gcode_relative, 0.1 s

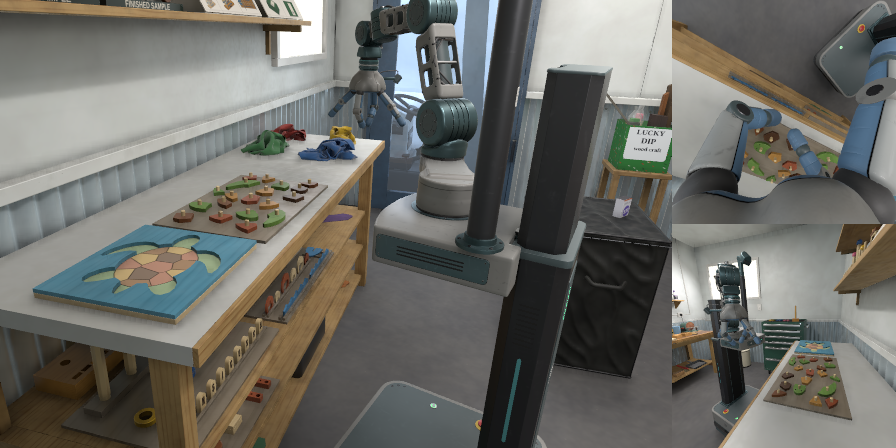R 455 -354 1039, 0 0 -100, 0 100 0, 19, tips 0 -18 155, 123 0 139, 0 20 154, -123 0 139. Base. Camera -257 1048 1309, 46 -81 -36, -86 -51 3

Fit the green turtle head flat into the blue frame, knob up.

G91 G1 X0.0 Y0.0 Z0.0 A0.0 B0.0 C0.0 S0.0
M100 (thumb) 0.0 8.6 -5.6
M100 (index) -4.4 0.0 3.6
M100 (middle) 0.0 -13.2 -8.3
M100 (ring) 4.4 0.0 3.6
M100 (base) 27.7 0.4 2.3
